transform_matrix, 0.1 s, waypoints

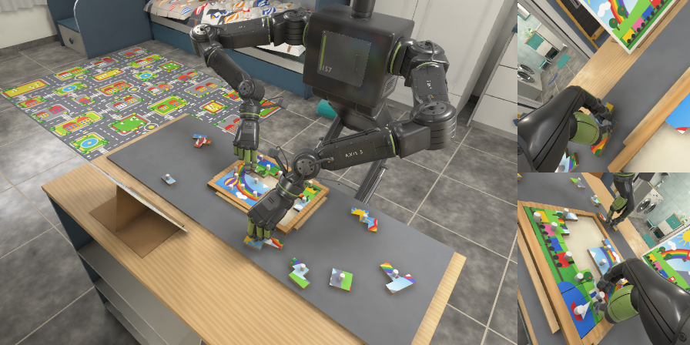R 426 -93 40, 3 2 -100, 83 55 3, 22, tips 15 28 125, 24 65 125, 6 66 125, -10 40 66, -21 39 59. L 626 108 35, 0 0 -100, -95 30 0, 5, tips 15 -36 125, 24 -55 126, 7 -58 126, -9 -41 65, -22 -39 58. Base. Camera 1093 455 732, -60 -47 -65, -63 78 3
right matrix: -0.553 0.833 0.026 0.426 0.833 0.553 0.023 -0.093 0.004 0.035 -0.999 0.040; gripper: 0.022; thumb: 0.015 0.028 0.125; index: 0.024 0.065 0.125; middle: 0.006 0.066 0.125; ring: -0.010 0.040 0.066; little: -0.021 0.039 0.059
left matrix: -0.299 -0.954 0.002 0.626 -0.954 0.299 -0.001 0.108 0.001 -0.003 -1.000 0.035; gripper: 0.005; thumb: 0.015 -0.036 0.125; index: 0.024 -0.055 0.126; middle: 0.007 -0.058 0.126; ring: -0.009 -0.041 0.065; little: -0.022 -0.039 0.058
base: 0.000 0.000 0.000

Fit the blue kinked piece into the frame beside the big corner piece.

right matrix: -0.560 0.828 0.028 0.427 0.829 0.559 0.023 -0.092 0.003 0.036 -0.999 0.041; gripper: 0.023; index: 0.024 0.066 0.126; middle: 0.006 0.067 0.126; little: -0.021 0.039 0.060
left matrix: -0.297 -0.955 0.005 0.626 -0.955 0.297 0.005 0.109 -0.006 -0.003 -1.000 0.035; gripper: 0.001; thumb: 0.015 -0.039 0.124; index: 0.023 -0.055 0.126; middle: 0.007 -0.057 0.126; little: -0.021 -0.039 0.058
